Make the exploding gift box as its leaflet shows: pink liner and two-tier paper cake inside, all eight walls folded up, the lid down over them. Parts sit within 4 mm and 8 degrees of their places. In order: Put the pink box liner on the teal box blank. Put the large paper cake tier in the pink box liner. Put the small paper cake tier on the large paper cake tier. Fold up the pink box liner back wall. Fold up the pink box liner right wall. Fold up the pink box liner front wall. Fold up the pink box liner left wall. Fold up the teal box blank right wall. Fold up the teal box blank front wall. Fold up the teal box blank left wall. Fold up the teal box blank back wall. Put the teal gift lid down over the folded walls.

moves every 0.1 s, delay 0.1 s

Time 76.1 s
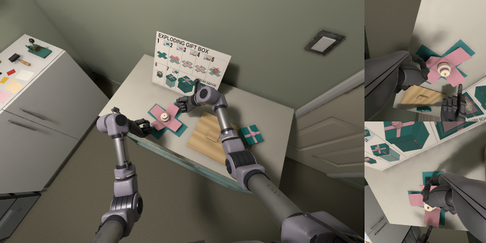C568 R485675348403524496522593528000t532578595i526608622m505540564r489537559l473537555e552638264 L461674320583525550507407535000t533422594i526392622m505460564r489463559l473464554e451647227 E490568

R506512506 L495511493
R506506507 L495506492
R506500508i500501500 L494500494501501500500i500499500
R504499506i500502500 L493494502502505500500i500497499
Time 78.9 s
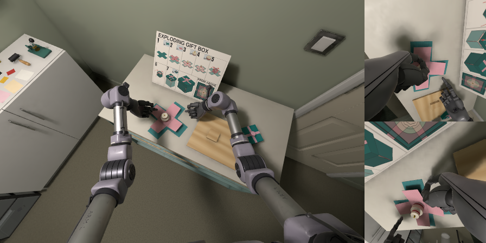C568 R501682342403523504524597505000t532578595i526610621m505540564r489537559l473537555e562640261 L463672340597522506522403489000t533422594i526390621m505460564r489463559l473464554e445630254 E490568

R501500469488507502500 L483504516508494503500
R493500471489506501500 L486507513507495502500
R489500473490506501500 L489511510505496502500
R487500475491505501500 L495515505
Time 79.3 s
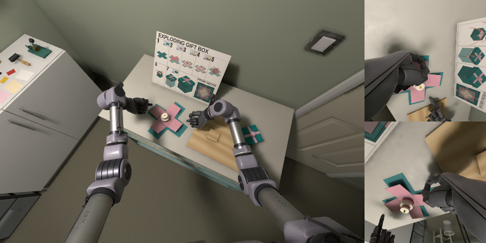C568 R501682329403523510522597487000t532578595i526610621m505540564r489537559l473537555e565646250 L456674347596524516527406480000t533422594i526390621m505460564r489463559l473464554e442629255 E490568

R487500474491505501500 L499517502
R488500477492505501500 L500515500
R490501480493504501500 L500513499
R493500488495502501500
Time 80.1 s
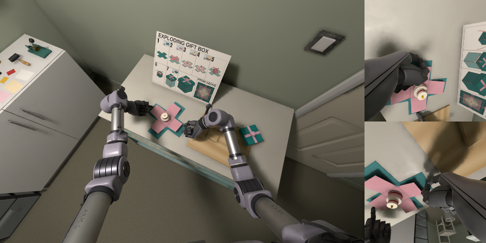C568 R495682317404524516518594471000t532578595i526610621m505540564r489537559l473537555e561649240 L455682348595524518528406479000t533422594i526390621m505460564r489463559l473464554e441627256 E490568

R502505502 L503499499
R502505502 L504500499
R501503501 L503500498
Ri500503499 L503500497
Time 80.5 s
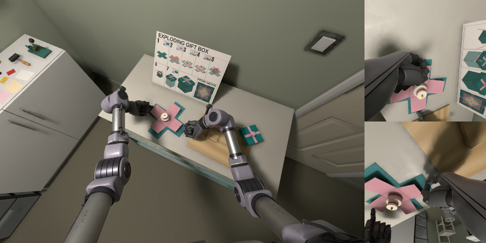C568 R496684318404523515518594471000t532578595i526607622m505540564r489537559l473537555e562649240 L456682347595524518528406479000t533422594i526390621m505460564r489463559l473464554e442628256 E490568

L504500496
Ri500505498 L505500496
L505500496
Ri501506498
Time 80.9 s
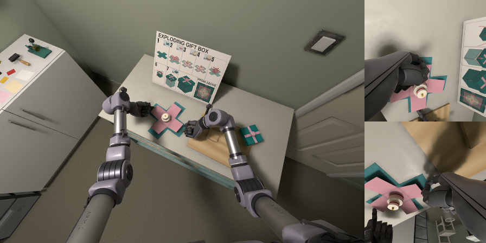C568 R496684318404524515518594471000t532578595i526607622m505540564r489537559l473537555e562649240 L458682346595524518528406479000t533422594i526390621m505460564r489463559l473464554e443630254 E490568

hold
R500497500 L497500502
R500494500i501507497 L495500504
R500495500
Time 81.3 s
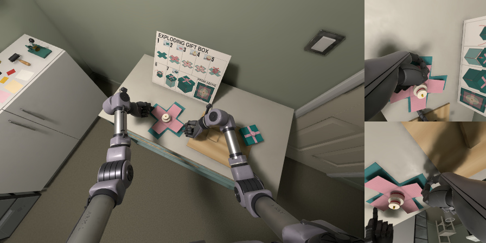C568 R496683318404524516518594471000t532578595i526610621m505540564r489537559l473537555e562649240 L458682346595524518528406479000t533422594i526390621m505460564r489463559l473464554e443630254 E490568

Ri500501500
Ri500497501
hold
R500498500i500497501 L500499500
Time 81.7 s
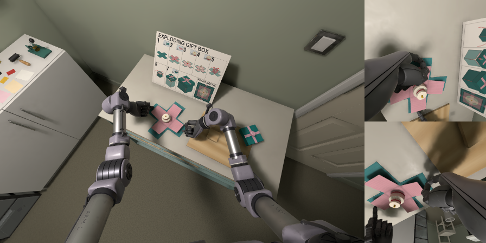C568 R496682318404524516518594471000t532578595i527612621m505540564r489537559l473537555e562649241 L457682347595524518528406479000t533422594i526390621m505460564r489463559l473464554e442629255 E490568

R502491503502499499500 L499495501
R504484509504497499500 L500490500
R506484521508495500500 L503487497498502499500
R507488532512493500500 L509488491495504498500
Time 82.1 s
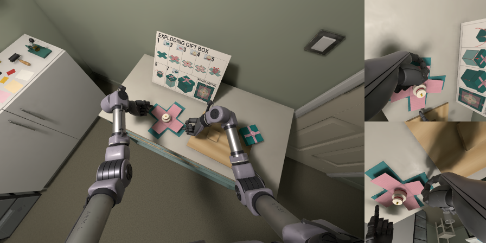C568 R497678321404524514520595475000t532578595i526610621m505540564r489537559l473537555e562649242 L457679346595524517528406479000t533422594i526390621m505460564r489463559l473464554e443630254 E490568

R507491538514491499500 L512490488493505497500
R504492539514491499500 L514492487493505497500
R498497537514491499500 L513493488493505498500
R492502536515491499500 L513494488493505498500
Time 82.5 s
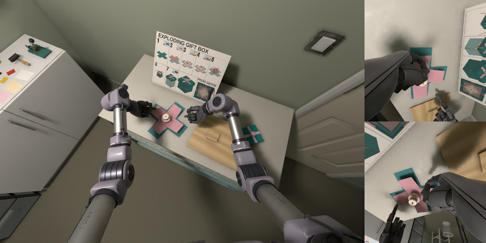C568 R499674335403522506522597496000t532578595i526610621m505540564r489537559l473537555e563644254 L462675341597522509523404487000t533422594i526390621m505460564r489463559l473464554e444630254 E490568

R486506536515492499500 L512494489494505498500
R482510533514492499500 L511494489495505498500
R482513527512493499500 L510495489494505498500
R482515520511495499500 L510495490494504498500
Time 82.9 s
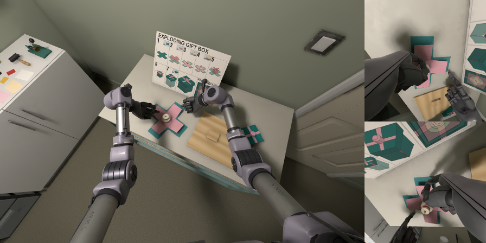C568 R493677349403523497522596519000t532578595i526610621m505540564r489537559l473537555e558637266 L467672336598520501520402493000t533422594i526390621m505460564r489463559l473464554e447630254 E490568

R487517508507497499500 L509495492495504498500
R491516496 L507497493497503498500
R495510494 L504498496498502499500
R498504497
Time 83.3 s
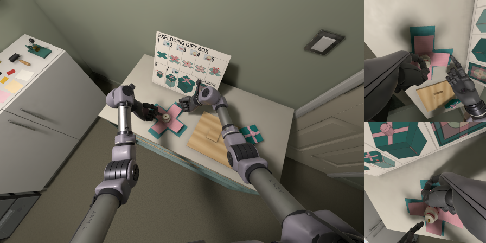C568 R488683351403524494521594528000t532578595i526610621m505540564r489537559l473537555e553634270 L470671333598517495517402499000t533422594i526390621m505460564r489463559l473464554e448630254 E490568

hold
L500500500
hold
L501502500501503503500
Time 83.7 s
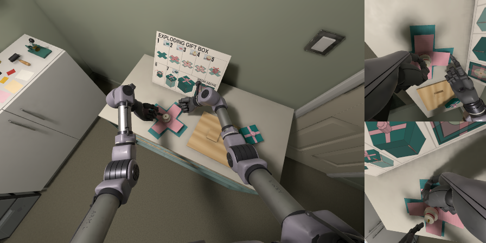C568 R488684351403524495521594528000t532578595i526610621m505540564r489537559l473537555e553634270 L471670333598517495517402499000t533422594i526390621m505460564r489463559l473464554e448630254 E490568

L501503501502507507500
L502504502503510511500
L503505502503511512500
L503505501503512513500
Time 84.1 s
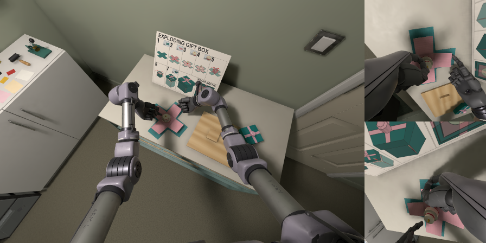C568 R488684351403524495522594527000t532578595i526610621m505540564r489537559l473537555e553634270 L471672333595529485528404494000t533422594i526390621m505460564r489463559l473464554e451627257 E490568

L502506501503512513500
L502506501503512513500
L502507500503511512500
L502509500502508509500
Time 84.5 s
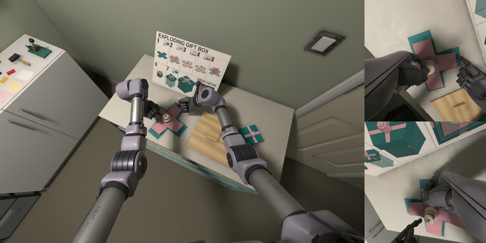C568 R488684351403524495522594527000t532578595i526610621m505540564r489537559l473537555e553634270 L471675333584546471543411484000t533422594i526390621m505460564r489463559l473464554e456622261 E490568

L502512500502506507500
L501509500
hold
hold
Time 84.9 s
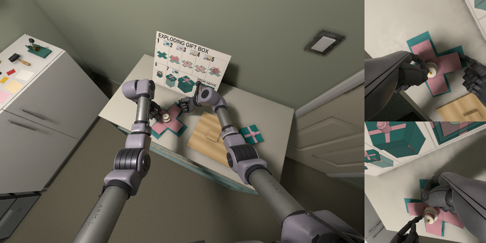C568 R488684351403524495522594527000t532578595i526610621m505540564r489537559l473537555e553634270 L472679333578553466548415479000t533422594i526390621m505460564r489463559l473464554e459620263 E490568

L500500500500500500500
L500501500
L501504500
L501508500
L501507500
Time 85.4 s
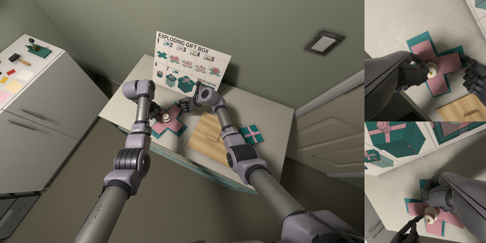C568 R488684351403524495522594527000t532578595i526610621m505540564r489537559l473537555e553634270 L472680332578553466549415479000t533422594i526390621m505460564r489463559l473464554e459620263 E490568

L500505500
L502502500
L504501499
L505500498
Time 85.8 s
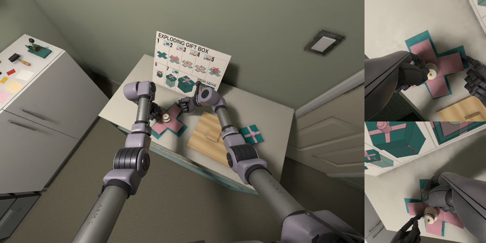C568 R488684351403524495522594527000t532578595i526610621m505540564r489537559l473537555e553634270 L472682332578553466548415479000t533422594i526390621m505460564r489463559l473464554e459620263 E490568

L503500498
hold
L501500500
hold
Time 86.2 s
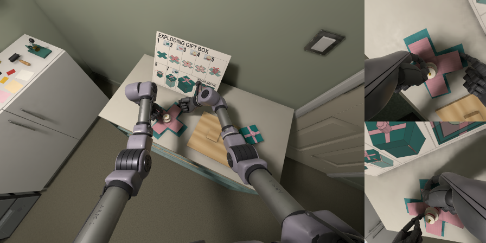C568 R488684351403524495522594527000t532578595i526610621m505540564r489537559l473537555e553634270 L473682332578553466548415479000t533422594i526390621m505460564r489463559l473464554e460621262 E490568

L500500500
L497499501
L496498501
L496493501
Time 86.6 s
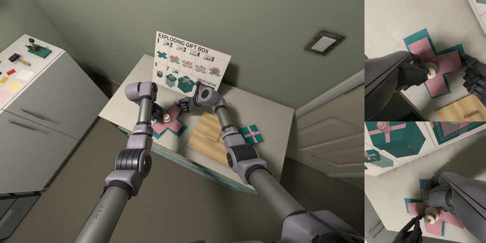C568 R488684351403524495522594527000t532578595i526610621m505540564r489537559l473537555e553634270 L473682332578553466548415479000t533422594i526390621m505460564r489463559l473464554e460621262 E490568

L498489501
L499488500
L500490500
L500494500
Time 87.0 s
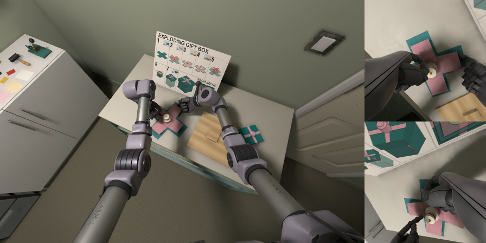C568 R488684351403524495522594527000t532578595i526610621m505540564r489537559l473537555e553634270 L472678332578553467549415479000t533422594i526390621m505460564r489463559l473464554e460621262 E490568

L500498500
hold
hold
L499499500499497497500
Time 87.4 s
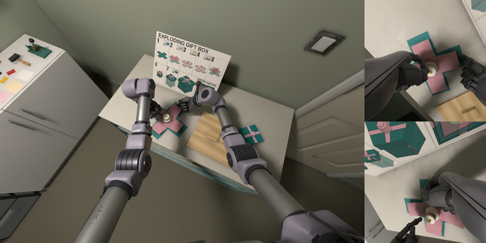C568 R488684351403524495522594527000t532578595i526610621m505540564r489537559l473537555e553634270 L472677332578553467549415479000t533422594i526390621m505460564r489463559l473464554e460621262 E490568

L499496500498493493500
L497495500497491490500
L497494499497490489500
L497494500497489488500
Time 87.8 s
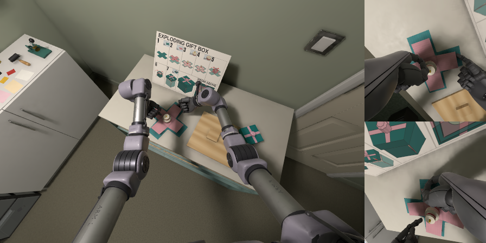C568 R488684351403524495522594527000t532578595i526610621m505540564r489537559l473537555e553634270 L472676332584546472543411484000t533422594i526390621m505460564r489463559l473464554e457622261 E490568

L498494499497488487500
L497495499497488487500
L497495499497489488500
L497496499498491490500
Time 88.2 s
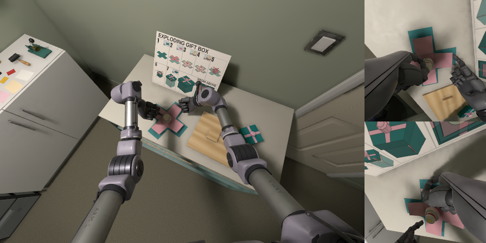C568 R488684351403524495522594527000t532578595i526610621m505540564r489537559l473537555e553634270 L471672333595529485528404494000t533422594i526390621m505460564r489463559l473464554e452627258 E490568

L498496500498493492500
L499498499499496495500
L499499500
hold
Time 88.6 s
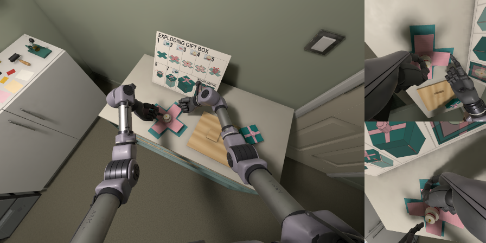C568 R488684351403524495522594527000t532578595i526610621m505540564r489537559l473537555e553634270 L471670333598518495518402499000t533422594i526390621m505460564r489463559l473464554e449630255 E490568

hold
R502499500 L503503499
R504499499 L506505497
R505499498 L508506496
